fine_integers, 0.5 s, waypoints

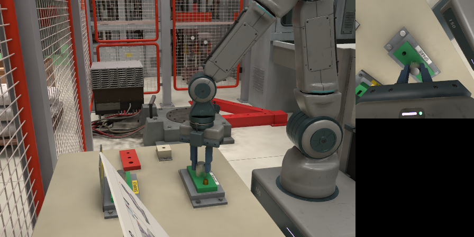R 348 -62 63, 0 0 -100, -82 58 0, 28. Base. Camera 565 740 483, -18 -93 -32, -98 19 -1
34825,-6198,6349,14428,-27900,-77,2821,0,0,0

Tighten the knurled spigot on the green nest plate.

35063,-6265,6434,-2664,-31250,-109,23,7,0,3
